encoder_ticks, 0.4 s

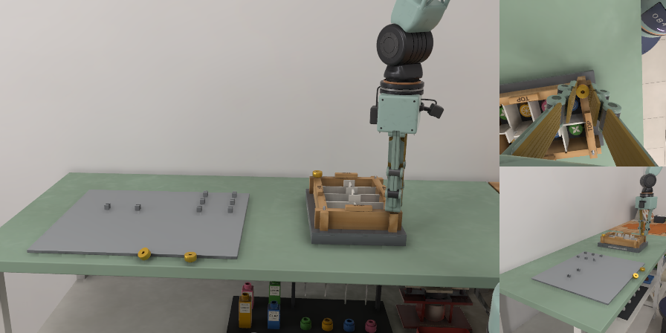R joints 20 13 143 -2 24 -39, 420 -146 104, -1 -1 -100, -35 94 -1, 24. Torso joints 22. Base. Camera -93 950 530, 62 -73 -29, -76 -65 0
2274,2192,3681,2026,2323,1605,24,22,0,0,2048

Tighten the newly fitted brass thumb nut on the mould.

2281,2191,3682,2047,2319,2004,0,22,0,0,2048
